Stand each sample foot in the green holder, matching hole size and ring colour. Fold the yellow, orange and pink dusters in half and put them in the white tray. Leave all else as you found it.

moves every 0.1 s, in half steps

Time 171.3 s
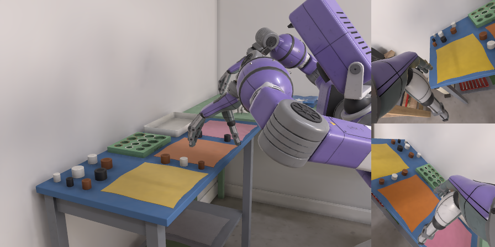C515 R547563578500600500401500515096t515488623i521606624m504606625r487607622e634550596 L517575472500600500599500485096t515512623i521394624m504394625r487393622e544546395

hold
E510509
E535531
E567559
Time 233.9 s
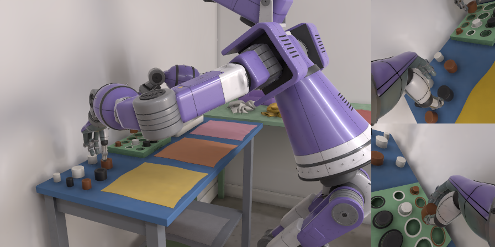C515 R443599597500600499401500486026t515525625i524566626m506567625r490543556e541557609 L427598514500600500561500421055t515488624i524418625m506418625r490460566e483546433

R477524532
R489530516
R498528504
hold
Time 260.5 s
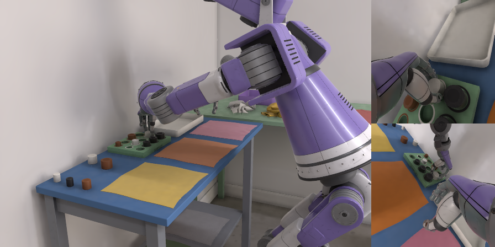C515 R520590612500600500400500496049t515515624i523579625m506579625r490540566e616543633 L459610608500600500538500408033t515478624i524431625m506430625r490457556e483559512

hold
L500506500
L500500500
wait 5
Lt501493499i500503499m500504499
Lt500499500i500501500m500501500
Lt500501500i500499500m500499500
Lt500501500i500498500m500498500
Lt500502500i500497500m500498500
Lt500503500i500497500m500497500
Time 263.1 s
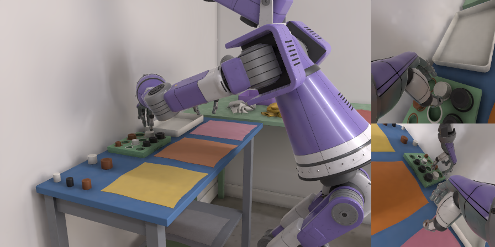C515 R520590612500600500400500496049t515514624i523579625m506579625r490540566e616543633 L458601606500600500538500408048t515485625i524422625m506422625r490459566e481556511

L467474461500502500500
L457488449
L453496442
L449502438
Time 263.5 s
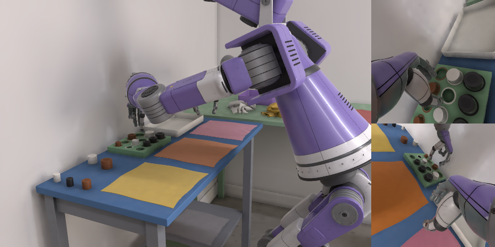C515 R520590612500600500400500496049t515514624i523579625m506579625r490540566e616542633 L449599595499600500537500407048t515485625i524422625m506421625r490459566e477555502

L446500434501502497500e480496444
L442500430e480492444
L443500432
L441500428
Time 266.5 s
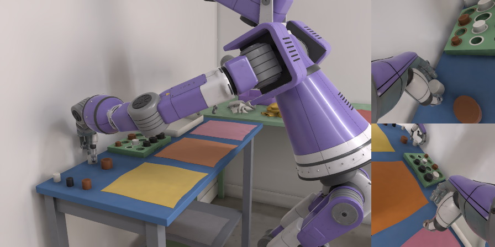C515 R520590612500600500400500496049t515514624i523579625m506579625r490540566e616542633 L412613549500600501535501406039t515481625i524427625m506426625r490459566e473557478

Lt500495500i500505500m500505500
Lt500495500i500505500m500505500
Lt500496500i500505500m500505500
Lt500495500i500505500m500505500
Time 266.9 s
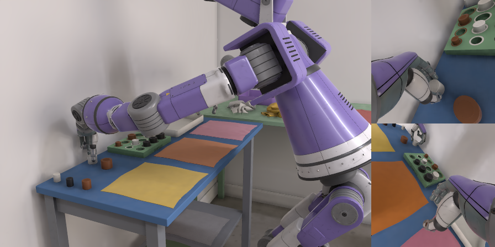C515 R520590612500600500400500496049t515514624i523579625m506579625r490540566e616542633 L412613549500600501535501406030t515476625i524432625m506431625r490459566e473557478

Lt500499500i500505500m500499500
Lt500498500i499501500m500501500
Lt500493498i499502499m500503499r500500499
Lt501487497i499505498m500506498r500500497
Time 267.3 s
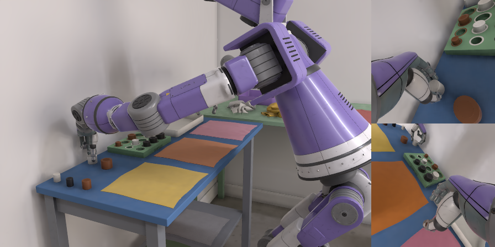C515 R520590612500600500400500496049t515514624i523579625m506579625r490540566e616542633 L412613549500600501535501406028t515475625i524433626m506431625r490459565e473557478

Lt501489497
Li499506499r500500497
Lr500500497
hold
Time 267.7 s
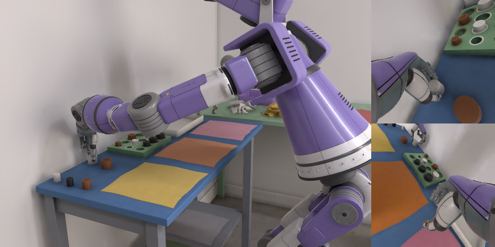C515 R520590612500600500400500496049t515514624i523579625m506579625r490540566e616542633 L412613549500600501535501406027t515475624i524434626m506432625r490459561e473557478

Lr500500497
hold
L500492500r500499497
L500476500
L501460502
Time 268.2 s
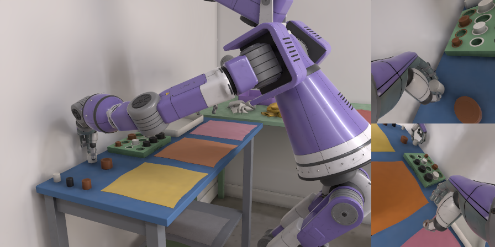C515 R520590612500600500400500496049t515515624i523579625m506579625r490540566e616542633 L412611549500600501535501406027t515475624i524434626m506432625r490458558e473557477

L502448503r500499498
L511446514
L527454530499502498500
L543472544
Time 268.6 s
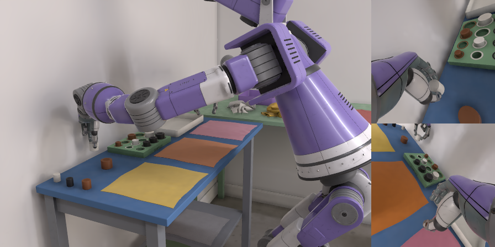C515 R520590612500600500400500496049t515514624i523579625m506579625r490540566e616542633 L415600553500600500534500406027t515475624i524434626m506432625r490458556e472553476

L551486558500502500500
L561496566e500502519
L564500571500502500500t500489498r500499500
L563500570500502500500t500488497m500506498
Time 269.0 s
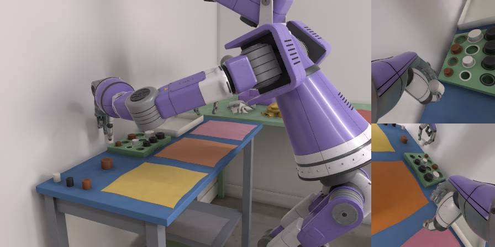C515 R520590612500600500400500496049t515515624i523579625m506579625r490540566e616543633 L426598566500600500533500406027t515475624i524434626m506432625r490457556e472554480

L567500572500504500500i499506498
L563502570
L561500566t501488497
L560500564502502499500
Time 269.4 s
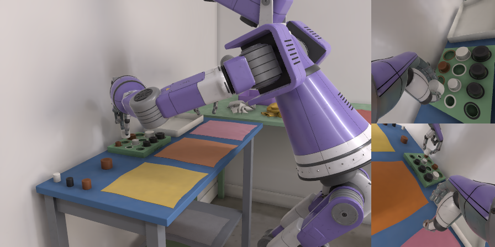C515 R520590612500600500400500496049t515514624i523579625m506579625r490540566e616542633 L440599581500600500532500405027t515475624i524434625m507432625r490457556e473555489

L554500559
L548504553500502500500e509498539
L541510545
L530522534
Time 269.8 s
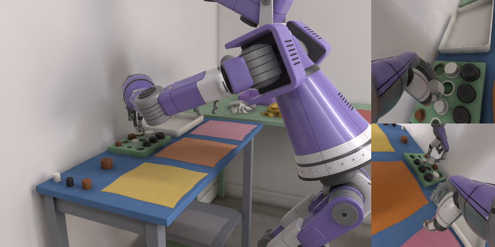C515 R520590612500600500400500496049t515514624i523579625m506579625r490540566e616542633 L451600593500600500530500405027t515474624i524434625m507432625r490457556e476556498

L515532517
L505528504
L502514499
hold
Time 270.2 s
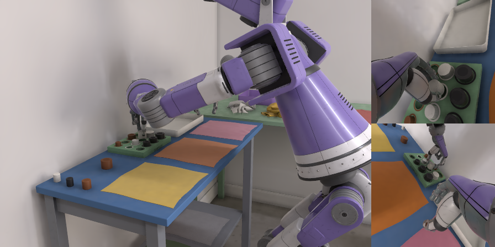C515 R520590612500600500400500496049t515514624i523579625m506579625r490540566e616542633 L453605595501600500530500405027t515474624i524434625m507432625r490457556e477558500

hold
hold
L498502501
L498506501
L498510501
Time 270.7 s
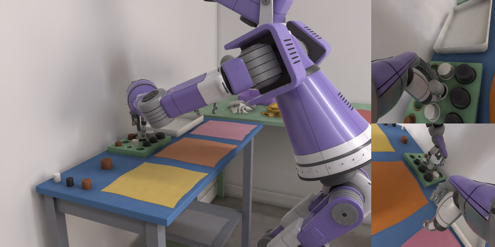C515 R520590612500600500400500496049t515515624i523579625m506579625r490540566e616542633 L452606595501600500530500405027t515474624i524434625m507432625r490457556e477559500

L498512501
L500510500
L502510499
L500510500
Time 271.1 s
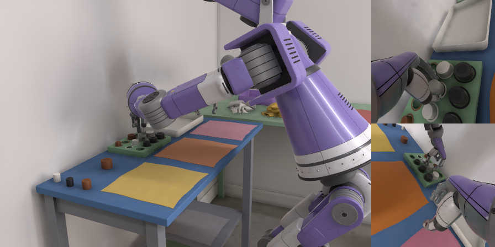C515 R520590612500600500400500496049t515515624i523579625m506579625r490540566e616542633 L452608595500600500530500405027t515474624i524434625m507432625r490457556e478559500

L500512500
L500510500
L500508500
L500506500
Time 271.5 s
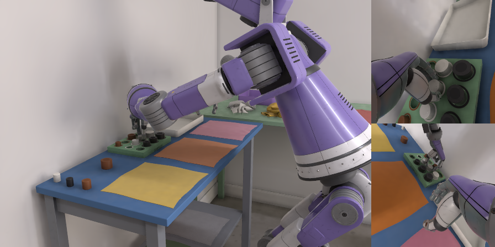C515 R520590612500600500400500496049t515514624i523579625m506579625r490540566e616542633 L452610595501600500530500405027t515474624i524434625m507432625r490457556e479560500

L500506500
L500506500
L500500500t502486497i500506498m499507498
hold
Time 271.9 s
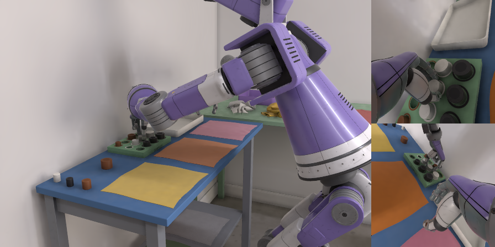C515 R520590612500600500400500496049t515514624i523579625m506579625r490540566e616542633 L452610595500600500530500405026t515475624i524434625m506432625r490457556e479561500

hold
Li499506499
hold
hold
Lt501491498i499504499m500504499
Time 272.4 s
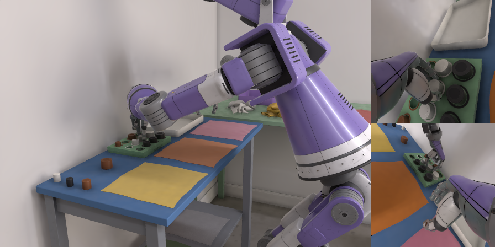C515 R520590612500600500400500496049t515514624i523579625m506579625r490540566e616542633 L452610595500600500530500405028t515475624i524434625m506432625r490457556e479561500

Lt500498500i500501500m500501500
Lt500501500i500499500m500499500
Lt500501500i500498500m500498500
Lt500502500i500498500m500498500
Lt500502500i500497500m500497500
Lt500504500i500495500m500496500r500501502
Li500495500r500501505
Lr500501505
